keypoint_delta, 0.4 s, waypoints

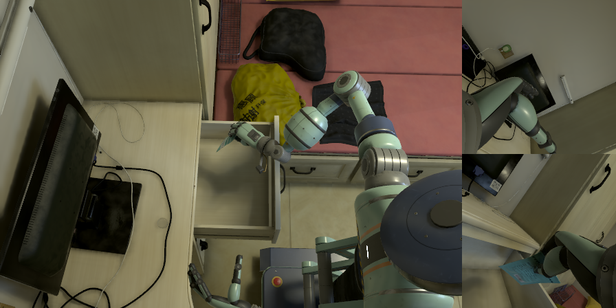R 5 1468 787, -45 81 39, -60 -59 54, 0, tips 14 44 124, 21 57 126, 3 55 126, -13 51 121. L -41 1102 235, -18 -17 97, 98 -5 17, 96, tips 15 12 123, 21 -106 124, 4 -106 125, -13 -107 122. Camera 2237, 0 90 44, 100 0 0

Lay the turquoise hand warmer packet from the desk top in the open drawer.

R435577511517504504519506507t502507497i500496498m500498499r500500501 L500500500500500500500500500
